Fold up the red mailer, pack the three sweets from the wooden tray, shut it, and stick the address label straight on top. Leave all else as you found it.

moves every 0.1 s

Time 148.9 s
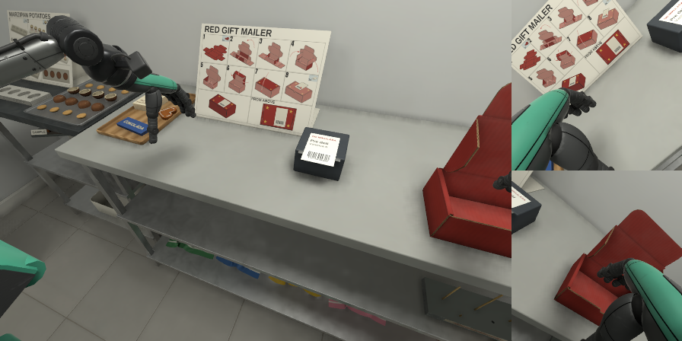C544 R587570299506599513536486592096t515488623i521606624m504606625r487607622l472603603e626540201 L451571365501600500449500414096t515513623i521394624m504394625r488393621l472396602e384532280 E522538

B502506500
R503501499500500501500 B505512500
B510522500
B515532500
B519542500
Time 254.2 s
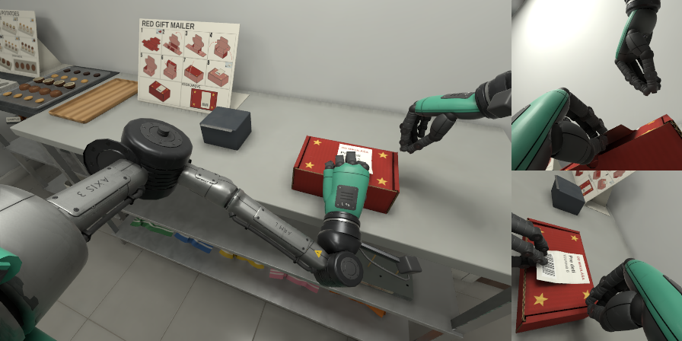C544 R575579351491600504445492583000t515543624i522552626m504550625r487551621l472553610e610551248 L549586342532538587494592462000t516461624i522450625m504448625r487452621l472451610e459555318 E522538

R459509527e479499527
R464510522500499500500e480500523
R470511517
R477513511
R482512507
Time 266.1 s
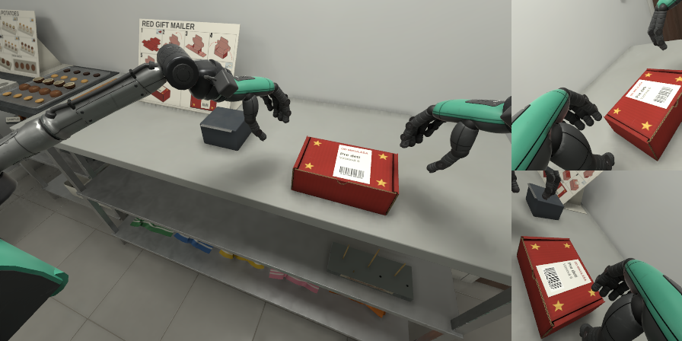C544 R576572335485598513471483594048t515515624i521577626m504577626r488578622l473580609e619550232 L505568360532595504425528440048t515485625i521422625m504422625r487422622l472420610e400550301 E522538

R540483465502512503500 L466483505498501511500t500499500
R540483465502512503500 L483491502498501506500
R531487472501509503500
R516494486
hold
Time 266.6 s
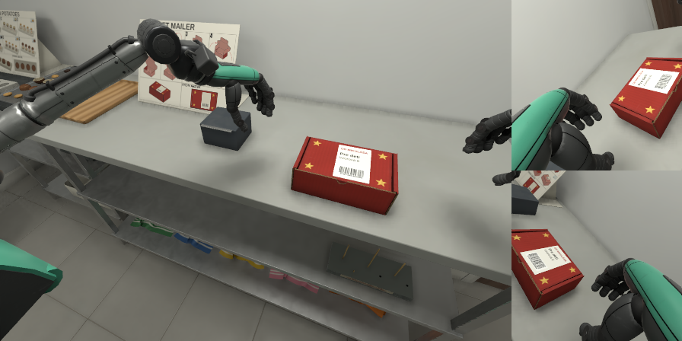C543 R590565322484597518486480597047t515515624i521577626m504577626r488578622l473581609e624544212 L498565361525597502423521440047t515484625i521422625m504422625r487422622l472420610e399547301 E522538

hold
R499500501500500500500
hold
hold
hold
hold
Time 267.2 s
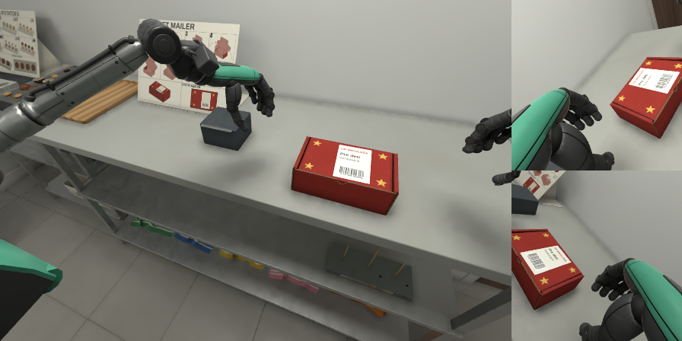C544 R590565322483597518486480597047t515515624i521577626m504577626r488578622l473581609e624544211 L498565361525597502423521440047t515484625i521422625m504422625r487422622l472420610e399547301 E522538

hold
L499500499
hold
hold
L500500500
hold
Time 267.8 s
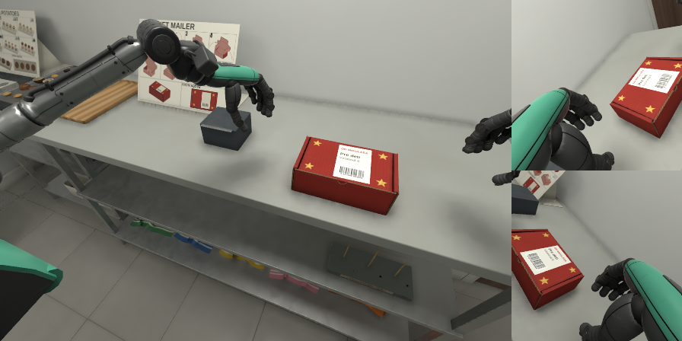C544 R590565322484597518486480597047t515515624i521577626m504577626r488578622l473581609e624544211 L497565360525597502423521440047t515484625i521422625m504422625r487422622l472420610e399547301 E522538

hold
hold
hold
hold
hold
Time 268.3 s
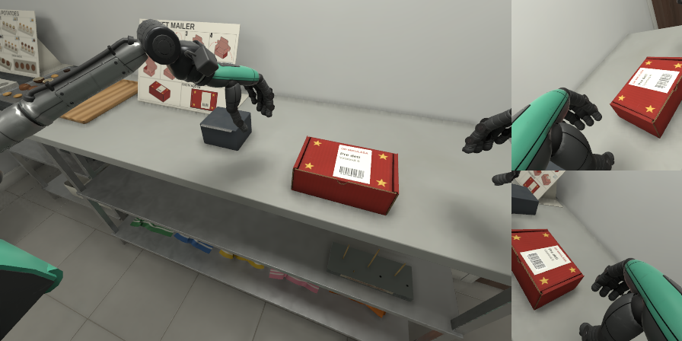C544 R590566322484597518486480597047t515515624i521577626m504577626r488578622l473581609e624544211 L497565360525597502423521440047t515484625i521422625m504422625r487422622l472420610e399547301 E522538

done
